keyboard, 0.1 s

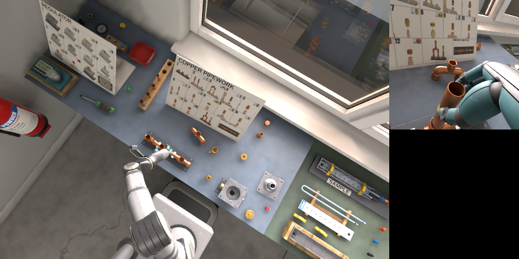R -126 1037 122, -8 89 44, 98 0 18, 17, tips 13 24 104, 18 54 105, 3 53 105. Base. Camera 1176, 2 98 19, 100 -2 0

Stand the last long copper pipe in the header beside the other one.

> f2 x15
